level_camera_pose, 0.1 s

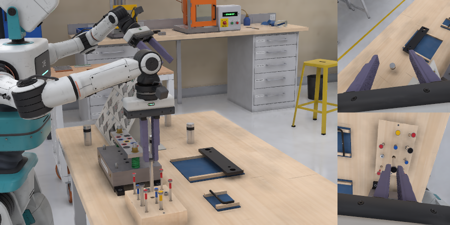R -62 476 1285, 0 100 0, -95 0 -31, 15. L -24 314 1873, 68 64 -36, -47 0 -88, 72. Base. Camera 636, -1 27 96, 100 3 0
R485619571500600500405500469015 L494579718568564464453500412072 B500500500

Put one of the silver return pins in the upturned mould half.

R481610576500600500405500469000
